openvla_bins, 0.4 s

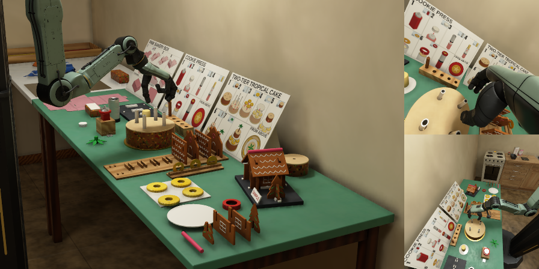R -176 -146 2529, 1 92 38, 95 -13 30, 61, tips 19 16 148, 31 96 150, 8 97 149, -13 49 80. Base. Camera 855, 0 -95 -32

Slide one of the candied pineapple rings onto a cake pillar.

144 158 69 126 101 120 181 128 123 128 128 133 128 128 132 128 128 128 128 128 128 128
